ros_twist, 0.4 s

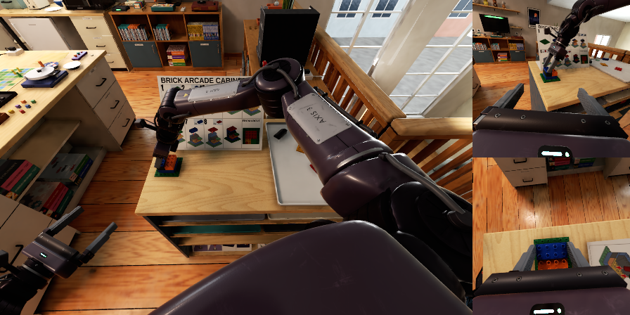R 645 -7 64, 24 39 -89, 86 -51 1, 63. L 459 200 131, 60 -78 -19, -79 -61 0, 110. Base. Head -31 51. Camera 117 -37 611, 54 -32 -78, -51 -86 0

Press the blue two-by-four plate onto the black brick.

right_twist: {linear: {x: 0.000, y: -0.003, z: -0.021}, angular: {x: -0.02, y: 0.02, z: 0.00}}
right_gripper: {position: 0.053}
left_twist: {linear: {x: 0.000, y: 0.001, z: 0.000}, angular: {x: 0.00, y: 0.00, z: 0.00}}
left_gripper: {position: 0.110}
cmd_vel: {linear: {x: 0.000, y: 0.000}, angular: {z: 0.000}}
head: {pan: 0.00, tilt: 0.00}
